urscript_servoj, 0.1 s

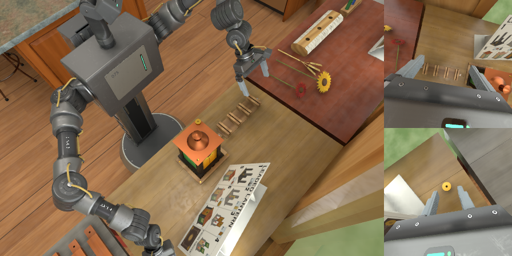R joints 97 37 -122 67 -48 -13 -33, 735 -454 52, 51 -23 -83, -42 -91 0, 46. L joints 138 33 -116 104 -71 12 -25, 589 261 345, 47 0 -88, -6 -100 -3, 110. Torso joints 667. Base. Camera 854 -311 1142, -36 30 -88, 75 66 -8
servoj([1.6969, 0.6441, -2.1295, 1.1665, -0.8351, -0.2205, -0.5785]) # right
rq_move(149) # right
servoj([2.4061, 0.5793, -2.0325, 1.8167, -1.2410, 0.2134, -0.4354]) # left
rq_move(1) # left
set_torso([0.667])
set_base([0.000, 0.000, 0.0000])

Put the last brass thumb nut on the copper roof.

servoj([1.6723, 0.6241, -2.1327, 1.1182, -0.8097, -0.2024, -0.6011]) # right
servoj([2.4054, 0.5791, -2.0330, 1.8150, -1.2407, 0.2137, -0.4369]) # left
set_base([0.000, 0.000, -0.0005])
